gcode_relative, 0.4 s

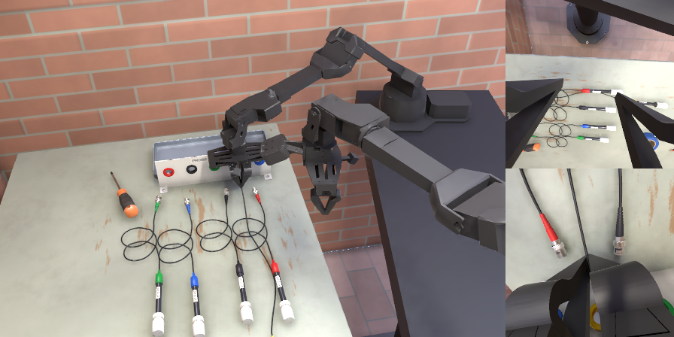R 524 -149 30, 0 -3 -100, 97 24 -1, 0. L 338 102 213, -3 -1 -100, 0 100 -1, 66. Camera 418 807 868, 6 -77 -64, -100 -5 -3

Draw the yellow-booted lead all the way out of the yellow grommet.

T1 G91 G1 X-7.9 Y32.9 Z3.8 A2.6 B-1.5 C-0.4 S0.0
